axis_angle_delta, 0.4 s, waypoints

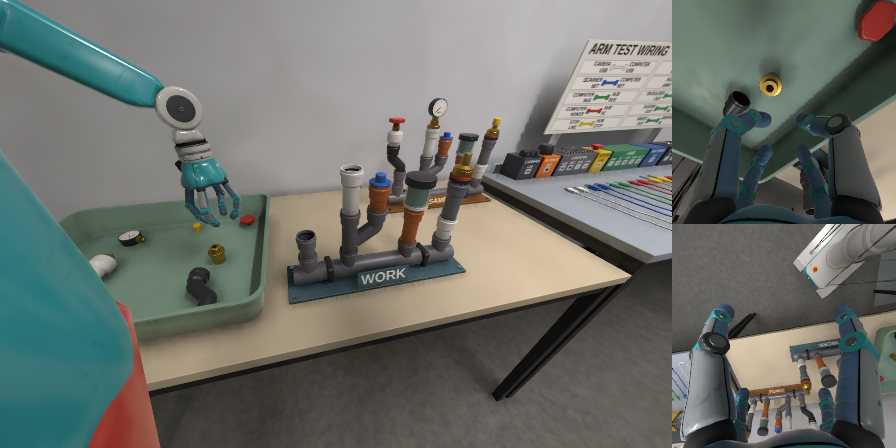R 487 -99 461, 0 0 -100, 0 100 0, 126, tips 0 -73 123, 72 0 123, 0 72 123, -72 0 123. L 278 546 134, 0 -12 -99, 61 79 -9, 42, tips 0 27 123, 27 0 123, 0 -28 123, -27 0 123. Base. Head 43 33. Camera 141 61 395, 61 57 -55, 68 -73 0

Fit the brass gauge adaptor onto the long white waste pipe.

right position: 0.0 0.0 0.0; thumb: 0.0 0.0 0.0; index: 0.0 0.0 0.0; middle: 0.0 0.0 0.0; ring: 0.0 0.0 0.0
left position: -3.0 3.0 -4.5; rotation: 0.92 0.10 0.37 7.5; gripper: 4.2; thumb: 0.0 0.0 0.0; index: 0.0 0.0 0.0; middle: 0.0 0.0 0.0; ring: 0.0 0.0 0.0
base: 0.0 0.0 0.0
